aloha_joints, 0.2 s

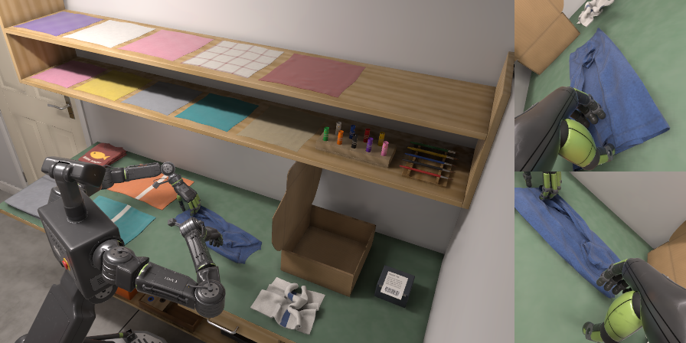R joints 75 64 -74 135 59 -74 52, 405 -184 128, -1 -1 -100, 94 34 -2, 59, tips 15 10 124, 21 84 125, 4 84 125, -13 85 121, -27 87 109. L joints 62 40 -64 74 101 -65 -56, 544 159 27, 1 -7 -100, -20 98 -7, 40, tips 15 -20 124, 21 -74 125, 4 -74 125, -13 -75 121, -28 -77 109. Torso joints 390. Base. Camera -285 -1230 1384, 55 60 -58, 74 -67 0
[1.088, 0.691, -1.121, 1.298, 1.762, -1.142, -0.975, 0.41, 0.015, -0.020, 0.124, 0.021, -0.074, 0.125, 0.004, -0.074, 0.125, -0.013, -0.075, 0.121, -0.028, -0.077, 0.109, 1.312, 1.120, -1.289, 2.352, 1.029, -1.286, 0.914, 0.62, 0.015, 0.010, 0.124, 0.021, 0.084, 0.125, 0.004, 0.084, 0.125, -0.013, 0.085, 0.121, -0.027, 0.087, 0.109, 0.390, 0.000, 0.000, 0.000]

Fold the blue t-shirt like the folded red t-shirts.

[1.088, 0.691, -1.150, 1.282, 1.780, -1.117, -0.999, 0.41, 0.015, -0.020, 0.124, 0.021, -0.073, 0.125, 0.004, -0.074, 0.125, -0.013, -0.074, 0.121, -0.028, -0.076, 0.109, 1.309, 1.120, -1.291, 2.352, 1.025, -1.283, 0.914, 0.62, 0.015, 0.010, 0.124, 0.021, 0.084, 0.125, 0.004, 0.084, 0.125, -0.013, 0.084, 0.121, -0.027, 0.087, 0.109, 0.391, 0.000, 0.000, 0.000]
